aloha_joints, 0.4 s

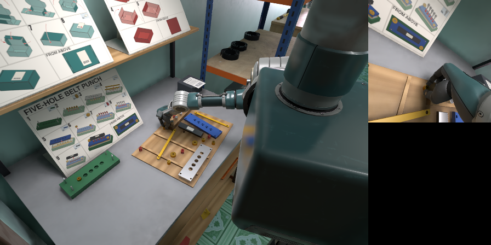R joints -12 52 -3 93 24 -50 48, 444 -467 27, 0 0 -100, 86 -51 0, 3, tips 15 32 124, 16 57 126, 6 44 67, -10 40 59, -21 40 53. Torso joints 813. Base. Camera 141 264 736, 20 -73 -66, -96 -29 3
[-0.211, 0.910, -0.054, 1.632, 0.411, -0.864, 0.840, 0.03, 0.015, 0.032, 0.124, 0.016, 0.057, 0.126, 0.006, 0.044, 0.067, -0.010, 0.040, 0.059, -0.021, 0.040, 0.053, 0.813, 0.000, 0.000, 0.000]

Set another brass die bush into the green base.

[-0.200, 0.972, -0.009, 1.794, 0.465, -1.024, 0.873, 0.00, 0.017, 0.051, 0.118, 0.019, 0.038, 0.119, 0.006, 0.045, 0.063, -0.010, 0.041, 0.057, -0.021, 0.041, 0.052, 0.813, 0.000, 0.000, 0.000]
